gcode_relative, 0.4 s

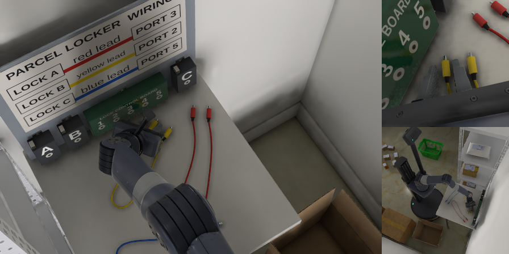R 730 76 866, 53 -46 -71, -66 -76 1, 26. Camera 114 162 2192, 40 -12 -91, -31 -95 -1

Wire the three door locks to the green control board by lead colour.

G91 G1 X0.3 Y0.0 Z0.1 A0.0 B0.0 C0.0 S0.0
